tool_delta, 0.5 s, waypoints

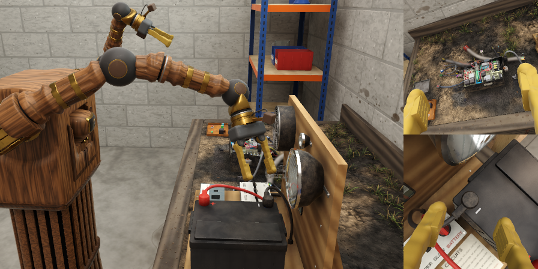R 143 397 811, 27 84 -47, -89 3 -46, 56. L -131 142 1466, 86 51 4, 0 7 -100, 100. Camera 1386, 0 35 94, 100 0 0

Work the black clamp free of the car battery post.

R503502543498499500487 L500500500500500500500
